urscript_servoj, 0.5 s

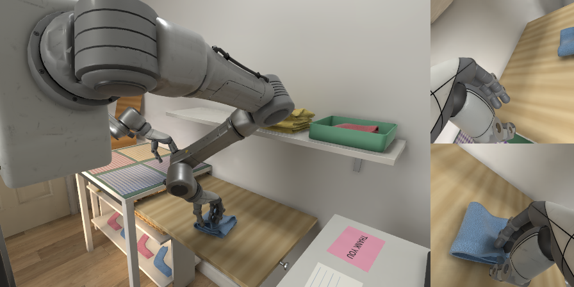R joints 78 17 -116 106 -153 79 -44, 466 -29 789, 7 -1 -100, 99 -7 7, 26, tips 15 30 135, 25 72 135, 7 73 135, -11 72 131. L joints 41 81 -85 119 0 -20 67, 533 304 911, 18 0 -98, -75 64 -14, 31, tips 15 -27 134, 25 -75 136, 7 -75 135, -12 -75 131. Torso joints 817. Base. Camera -69 -563 1299, 70 66 -29, 69 -72 2
servoj([1.3691, 0.3033, -2.0307, 1.8477, -2.6708, 1.3805, -0.7765]) # right
rq_move(191) # right
set_thumb([0.015, 0.030, 0.135]) # right
set_index([0.025, 0.072, 0.135]) # right
set_middle([0.007, 0.073, 0.135]) # right
set_ring([-0.011, 0.072, 0.131]) # right
servoj([0.7160, 1.4120, -1.4827, 2.0796, 0.0007, -0.3497, 1.1706]) # left
rq_move(179) # left
set_thumb([0.015, -0.027, 0.134]) # left
set_index([0.025, -0.075, 0.136]) # left
set_middle([0.007, -0.075, 0.135]) # left
set_ring([-0.012, -0.075, 0.131]) # left
set_torso([0.817])
set_base([0.000, 0.000, 0.0000])

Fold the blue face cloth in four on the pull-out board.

servoj([1.3478, 0.2789, -1.9472, 1.7918, -2.5605, 1.5196, -0.6926]) # right
rq_move(181) # right
set_thumb([0.015, 0.028, 0.134]) # right
set_index([0.025, 0.074, 0.135]) # right
set_middle([0.007, 0.075, 0.135]) # right
set_ring([-0.011, 0.074, 0.131]) # right
set_thumb([0.015, -0.028, 0.135]) # left
set_middle([0.007, -0.074, 0.135]) # left
set_base([0.000, 0.000, 0.0002])
